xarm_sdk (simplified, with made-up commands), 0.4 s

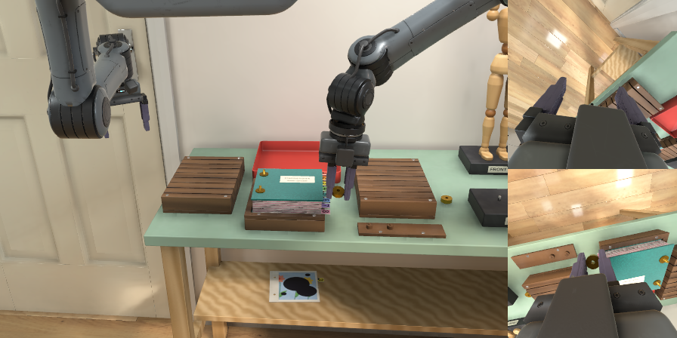R 158 -207 107, 0 8 -100, -1 100 9, 25. L 410 333 147, 0 0 -100, 50 -87 0, 94. Base. Camera -773 -166 599, 90 13 -43, 12 -99 -4
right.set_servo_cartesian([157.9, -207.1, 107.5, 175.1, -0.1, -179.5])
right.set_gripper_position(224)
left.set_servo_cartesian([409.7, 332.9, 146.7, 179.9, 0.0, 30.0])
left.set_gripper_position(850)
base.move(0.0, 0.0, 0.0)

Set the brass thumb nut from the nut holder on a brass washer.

right.set_servo_cartesian([173.9, -163.0, 121.2, 175.8, 1.4, -127.9])
right.set_gripper_position(153)
left.set_servo_cartesian([410.1, 333.2, 146.8, 179.9, 0.0, 30.0])
